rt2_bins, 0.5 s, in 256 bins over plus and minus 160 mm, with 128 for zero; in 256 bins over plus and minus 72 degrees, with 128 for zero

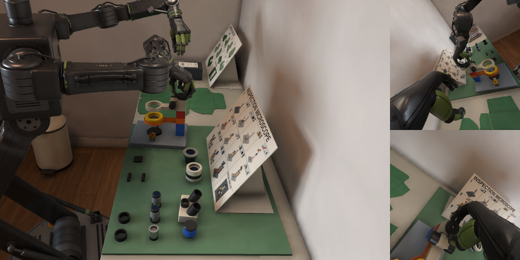R 527 58 215, 0 0 -100, 94 -33 0, 29, tips 15 24 124, 24 68 125, 6 67 125, -10 43 56, -22 42 51. L 569 292 313, 2 -18 -98, -9 98 -18, 51, tips 15 -14 124, 24 -80 125, 6 -80 125, -10 -41 66, -21 -39 59. Base. Camera 209 -1028 778, 28 79 -54, 95 -30 6

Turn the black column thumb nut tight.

0 127 128 128 128 128 112 150 128 108 132 129 142 130 128 142 131 128 126 130 128 128 128 128 128 128 128 128 128 120 128 128 128 128 128 128 128 128 128 128 128 128 128 128 128 128 128 128
